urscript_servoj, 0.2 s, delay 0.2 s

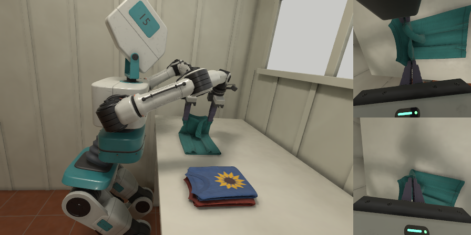R joints 116 -3 -104 60 -49 73 56, 488 139 128, -2 35 -94, 5 -93 -35, 4. L joints 121 23 -96 109 118 -106 87, 348 131 128, -2 32 -95, 5 -94 -32, 4. Torso joints 206. Base. Camera 201 -877 434, 9 95 -29, 99 -7 9
servoj([2.0199, -0.0562, -1.8177, 1.0556, -0.8494, 1.2702, 0.9706]) # right
rq_move(246) # right
servoj([2.1077, 0.4015, -1.6749, 1.9054, 2.0548, -1.8504, 1.5184]) # left
rq_move(248) # left
set_torso([0.206])
set_base([0.000, 0.000, 0.0000])

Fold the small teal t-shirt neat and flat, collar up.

servoj([1.9753, 0.1357, -1.8071, 1.2628, -0.8658, 1.1417, 0.9449]) # right
rq_move(253) # right
servoj([2.0787, 0.2517, -1.7018, 1.8127, 2.0489, -1.8560, 1.5583]) # left
rq_move(251) # left
set_base([0.000, 0.000, -0.0003])
